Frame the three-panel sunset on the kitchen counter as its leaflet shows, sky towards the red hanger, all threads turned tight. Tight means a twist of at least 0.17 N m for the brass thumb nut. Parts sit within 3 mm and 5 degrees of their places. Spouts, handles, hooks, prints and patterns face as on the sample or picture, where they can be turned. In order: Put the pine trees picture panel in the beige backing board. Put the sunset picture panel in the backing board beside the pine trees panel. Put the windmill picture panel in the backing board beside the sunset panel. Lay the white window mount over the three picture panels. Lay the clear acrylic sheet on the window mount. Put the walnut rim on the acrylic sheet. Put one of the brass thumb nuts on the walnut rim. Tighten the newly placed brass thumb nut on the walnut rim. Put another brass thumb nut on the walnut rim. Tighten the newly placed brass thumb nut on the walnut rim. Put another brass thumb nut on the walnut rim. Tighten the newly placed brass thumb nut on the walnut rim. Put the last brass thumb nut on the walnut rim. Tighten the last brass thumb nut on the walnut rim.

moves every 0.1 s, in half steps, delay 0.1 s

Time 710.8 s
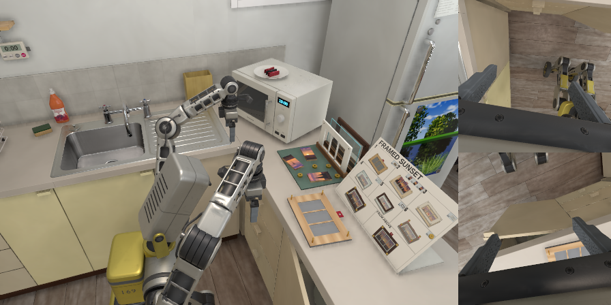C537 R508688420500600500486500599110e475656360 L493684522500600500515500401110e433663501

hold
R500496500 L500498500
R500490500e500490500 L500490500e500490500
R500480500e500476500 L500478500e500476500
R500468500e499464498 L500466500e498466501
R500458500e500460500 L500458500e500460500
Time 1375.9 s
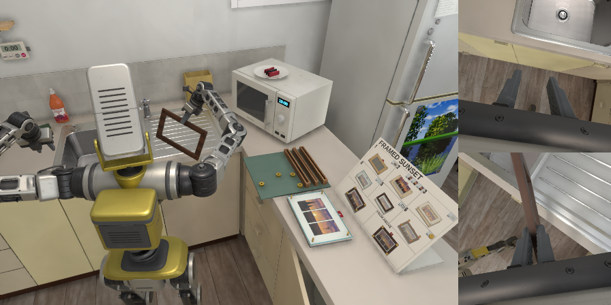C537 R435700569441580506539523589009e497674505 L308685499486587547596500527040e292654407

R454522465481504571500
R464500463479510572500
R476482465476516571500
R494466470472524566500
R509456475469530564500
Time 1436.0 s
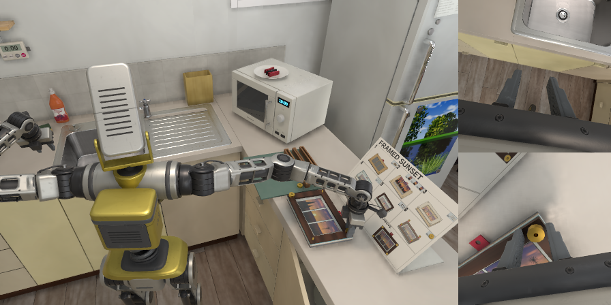C537 R607745438500600500486500401035e539682462 L308685499486587547596500527040e292654407

R499500498500392500500
R500500500500384500500
R500500500500384500500
R500500500500384500500e504498498
R500500500500382500500
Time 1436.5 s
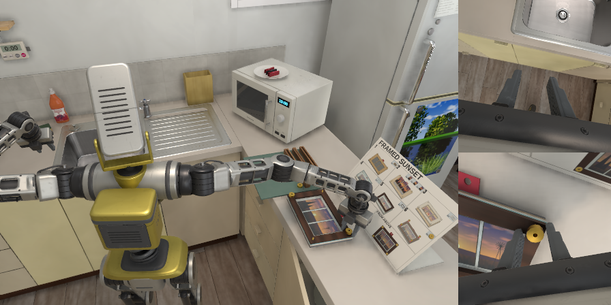C537 R607745438500600500576500435035e539683462 L308685499486587547596500527040e292654407

R500500500500382500500
R500500500500382500500
R500500500500382500500
R500500500500382500500e500498500
R499500498500384500500
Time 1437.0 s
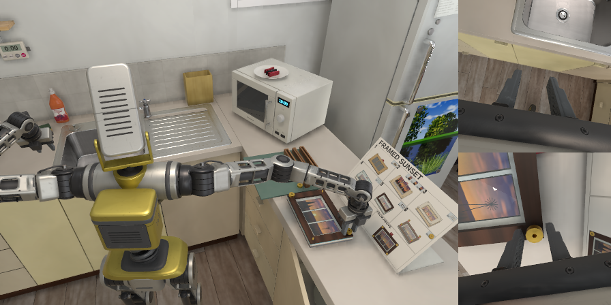C537 R607745438500600500592500539035e539683462 L308685499486587547596500528040e292654407

R499500498500384500500
R500500500500382500500
R500500500500382500500
R500500500500382500500
R500500500500382500500e500498500
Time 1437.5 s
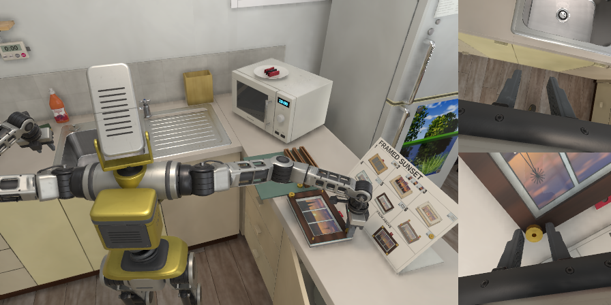C537 R607745438500600500508500600035e539684462 L308685499486587547596500527040e292654407

R500500500500382500500
R500500500500382500500
R500500500500382500500
R500500500500384500500
R500500500500384500500
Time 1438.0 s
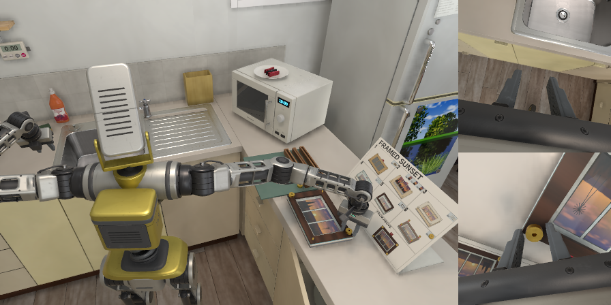C537 R607745438500600500415500552035e539685462 L308685499486587547596500528040e292654407

R500500500500382500500e500500500
R500500500500382500500
R500500500500386500494
R500500500500404500500
R500500500500428500494
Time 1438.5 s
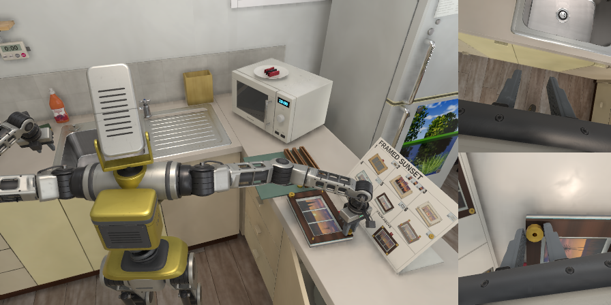C537 R607745438500600500413500450029e539686461 L308685499486587547596500527040e292654407

R500500500500460500500
R500500500500488500494
hold
hold
R500500500500526500500
